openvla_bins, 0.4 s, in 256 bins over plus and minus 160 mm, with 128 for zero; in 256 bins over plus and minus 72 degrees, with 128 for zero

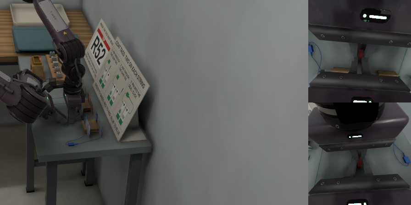R -336 61 1897, 59 57 58, 30 50 -81, 21. L -308 63 1907, -12 86 50, -30 -51 81, 11. Base. Camera 1050, 12 -86 -50

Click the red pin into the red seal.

121 117 118 128 128 128 49 133 111 119 128 128 128 24 128 128 128
